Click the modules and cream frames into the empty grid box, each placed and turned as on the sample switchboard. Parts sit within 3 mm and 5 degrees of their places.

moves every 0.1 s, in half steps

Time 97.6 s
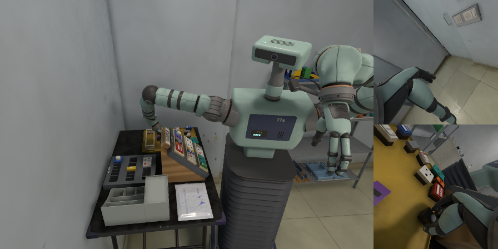C528 R472685537498598482600500491033t513516605i518562605m503562605e463589497 L577569349500600500513500599080t513510603i518411604m503410605e649544398

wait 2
Rt500506500i500496501m500495500
R500496503
R500496503503500500500t500506500i500495500m500494500
R502496501t500505500i500493500m500494500
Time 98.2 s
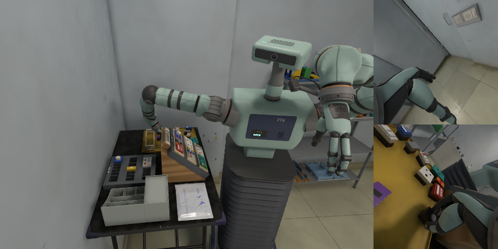C528 R472685537498599483600500491023t513522605i518557606m503557606e463589497 L577569349500600500513500599080t513510603i518411604m503410605e649544398

R503496500500500500500t500505500i500493500m500494500
Rt500500499i500498500m500497500
Rt500505499i500497499m500499499
Rt501510497i500496498m500499498
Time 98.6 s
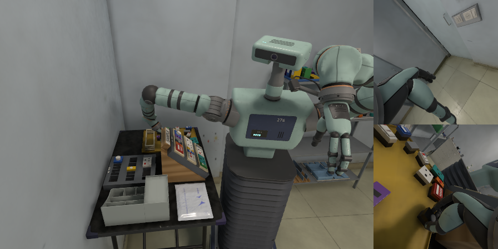C528 R472685537498599483600500491021t513522605i518555606m503555606e463588497 L577569349500600500513500599080t513510603i518411604m503410605e649544398

Rt501514496i499494497m500498498
R502496501t501512497m500497499
R502486501i499492498m500495499
R502472501
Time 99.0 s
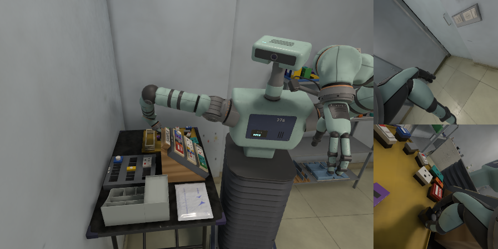C528 R472683537498599483600500491019t513524604i517555605m503555605e463588496 L577569349500600500513500599080t513510603i518411604m503410605e649544398

R502466501
R499462502
R482452501500508500500
R460446500500516500500
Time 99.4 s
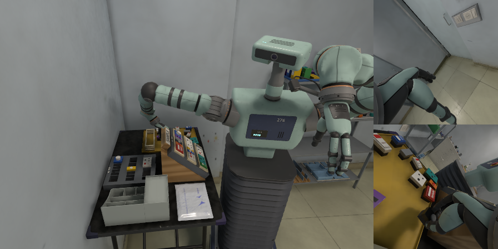C528 R469674537498599483599500487019t513523604i517555605m503555605e463584493 L577569349500600500513500599080t513510603i518411604m503410605e649544398

R435454497500526500500
R414468491497534500500
R400484480497542500500
R394494471499548502500
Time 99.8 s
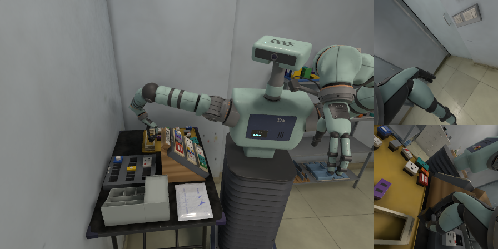C528 R449669533494599484592500460019t513523604i517555605m503555605e463585496 L577569349500600500513500599080t513510603i518411604m503410605e649544398

R395498457499552502500
R403498443499554502500
R414498428499556502500
R422498417499556502500
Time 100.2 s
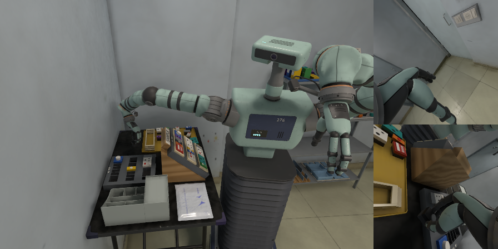C528 R428669519488599489568500427019t513523604i517555605m503555605e463591499 L577569349500600500513500599080t513510603i518411604m503410605e649544398

R432496407499554502500
R444496398500552503500
R456498392500550503500
R465498389499548502500
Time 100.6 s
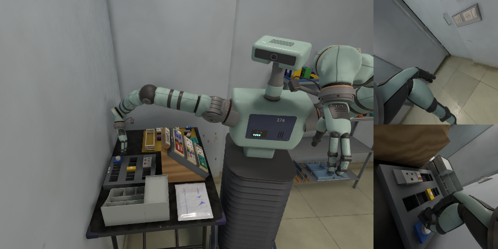C528 R416669497484599495536501407019t513523604i517555605m503555605e462585490 L577569349500600500513500599080t513510603i518411604m503410605e649544398

R478500396499542502500
R486508405499536502500
R492524424497526500500
R498536446497518500500
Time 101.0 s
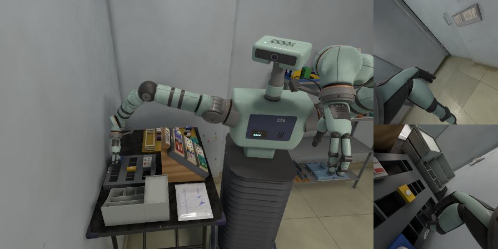C528 R413674477483598498512500401019t513523604i517555605m503555605e462579482 L577569349500600500513500599080t513510603i518411604m503410605e649544398

R500524473500510500500
hold
hold
Rt500512497
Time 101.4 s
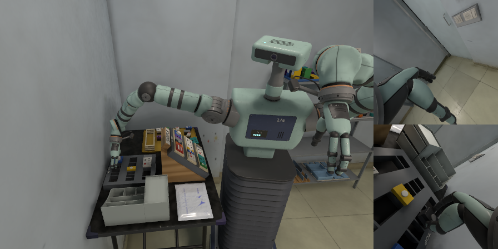C528 R413676475483599499510500400019t513523604i517555605m503555605e462580482 L577569349500600500513500599080t513510603i518411604m503410605e649544398

hold
hold
hold
R500504503499494502500
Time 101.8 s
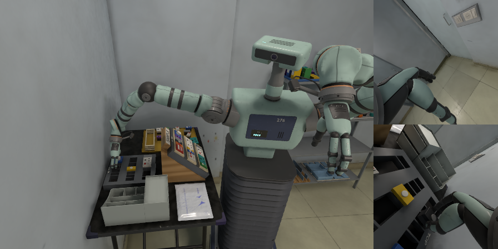C528 R413676475483598498510500401019t512523604i517555605m503555605e462580482 L577569349500600500513500599080t513510603i518411604m503410605e649544398

R498508503497492500500
R498508503498494499500
R500508503
R505502504
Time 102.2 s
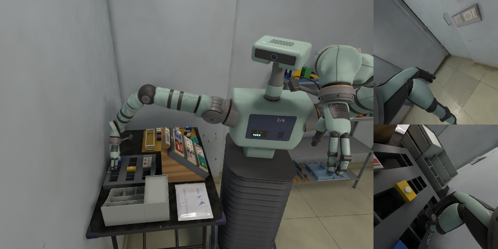C528 R412679476483599497514499401019t512523604i517555605m503555605e461583484 L577569349500600500513500599080t513510603i518411604m503410605e649544398

R508500506
R502502501
R495502496
R498504499
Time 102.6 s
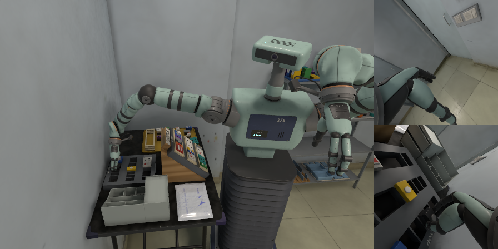C528 R412679475483599497514499401019t512523604i517555605m503555606e461584485 L577569349500600500513500599080t513510603i518411604m503410605e649544398

R503506502
R505504504
hold
hold
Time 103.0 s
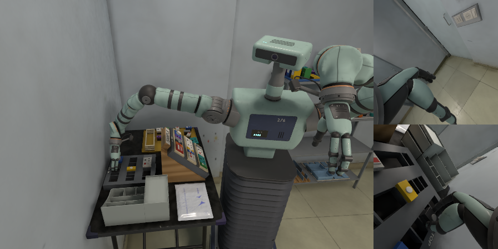C528 R412680475483599497514499401019t512523604i517555605m503555605e461584485 L578569349500600500513500599080t513510603i518411604m503410605e649544398

hold
R500508503t502515496i500490497m500495498
R502516504t503525491i500484494m501491496
R503520502t505533485i500478491m501488495
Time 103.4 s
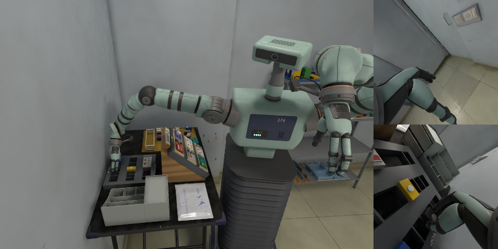C528 R412681475483599497514499401018t512524604i518554605m503554605e461585485 L578569349500600500513500599080t513510603i518411604m503410605e649544398

R502518501
R502520504t504533484
R504522505t504534484
R504524505i490482492
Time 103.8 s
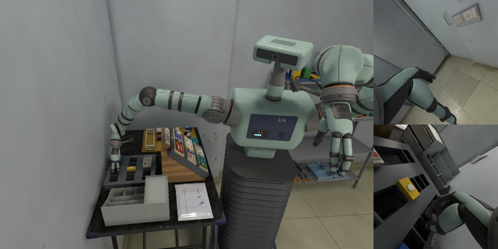C528 R412682475482598497513499401017t513523604i526552605m504553604e461587486 L578569349500600500513500599080t513510603i518411604m503410605e649544398

R504522505
R501510506
R499500504i499478491
R499500502
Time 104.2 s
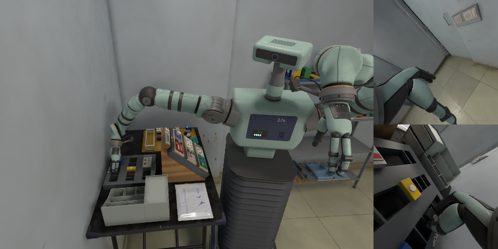C528 R412682475483599497514499401017t511524604i516554605m503554605e461587486 L577569349500600500513500599080t513510603i518411604m503410605e649544398

R499500502
hold
hold
R500496503t504526490i500483494m500491497
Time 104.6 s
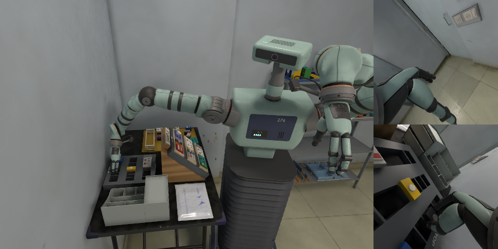C528 R412682475483599497514499401017t511524604i517554605m503554605e461586486 L578569349500600500513500599080t513510603i518411604m503410605e649544398

R500492503t501509498i500494498m500497499
R500492503502500501500t500499500i499500500m500501500
Rt500499500i499501500
R503492502t500498500i499501500m500502500
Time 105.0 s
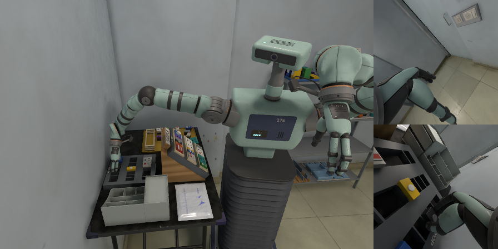C528 R412682475483599498514500401022t511522604i517556606m503556605e461585485 L577569349500600500513500599080t513510603i518411604m503410605e649544398

R503492502t500498500i500502500m500502500
R502488501t500494500i500505500m500505500
R502482501t501496500i500505500
R502474501i500503500
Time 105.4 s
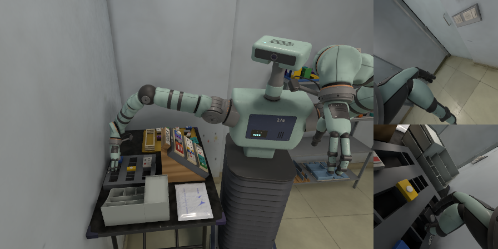C528 R412679476483598498514500401030t512518604i517561606m503560605e461584485 L577569349500600500513500599080t513510603i518411604m503410605e649544398

R504472501
R504480501
hold
hold
hold
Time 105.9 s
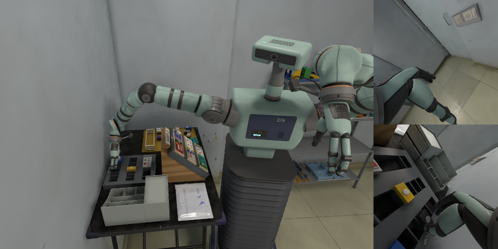C528 R412676476483599498514500401031t512517604i517561606m503561605e462581483 L577569349500600500513500599080t513510603i518411604m503410605e649544398

hold
hold
R501494506497482500500t501505500i501494500m500495500
R500494507496464499500
R499496504496460499500i500493500m500495500
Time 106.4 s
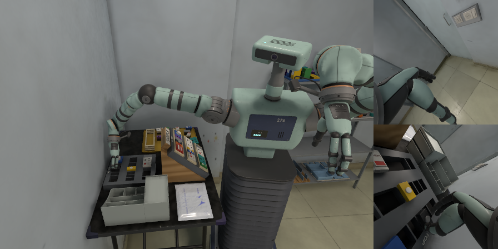C528 R412676476484598494527498404025t513520604i518557606m503558605e461584485 L577569349500600500513500599080t513510603i518411604m503410605e649544398

R500500503498460499500t500504500m500496500
R500500503500460500500t500499500m500499500
R502496501500460503500t501511497i500492497m500496498
R500500503500500500500t502523492i499484494m500492497
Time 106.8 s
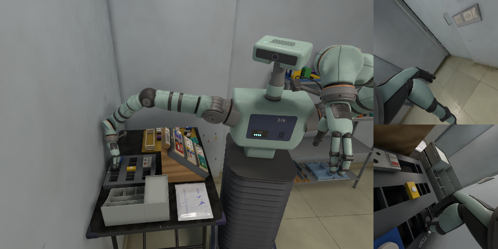C528 R412676476486598490543498410017t513524604i517552605m503554605e461589487 L578569349500600500513500599080t513510603i518411604m503410605e649544398

Rt504532485i499479490m501488495
Rt503525488i499485493
R502496501500500500500i500488494
Rt503514492i498490494m500498499
